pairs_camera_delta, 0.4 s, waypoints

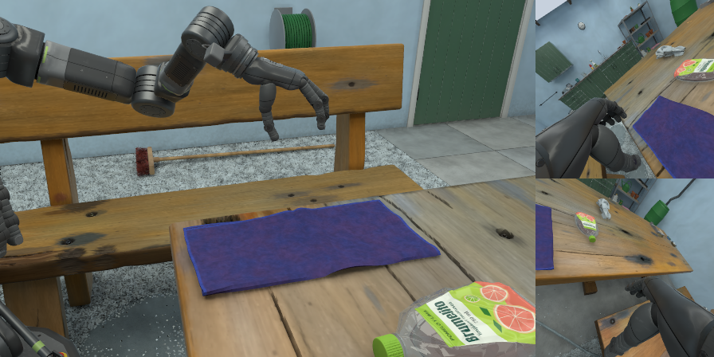R -290 40 459, 0 90 43, 87 22 -45, 96, tips 15 -12 123, 21 106 124, 4 106 125, -13 107 122, -28 104 102. L 52 -90 842, 28 89 36, -96 24 15, 70, tips 15 -4 124, 21 -89 125, 4 -89 126, -13 -90 122, -28 -91 109. Camera 1209, 0 -90 -43

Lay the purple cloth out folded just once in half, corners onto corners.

R: position x=+0 y=+0 z=+0 rotation rx=+0.0 ry=+0.0 rz=-0.1 | L: position x=-28 y=-17 z=-1 rotation rx=+1.2 ry=+1.2 rz=+2.4 grip=-1 thumb thumb_x=+0 thumb_y=+0 thumb_z=+0 index index_x=+0 index_y=+0 index_z=+0 middle middle_x=+0 middle_y=+0 middle_z=+0 ring ring_x=+0 ring_y=+0 ring_z=+0 little little_x=+0 little_y=+0 little_z=+0
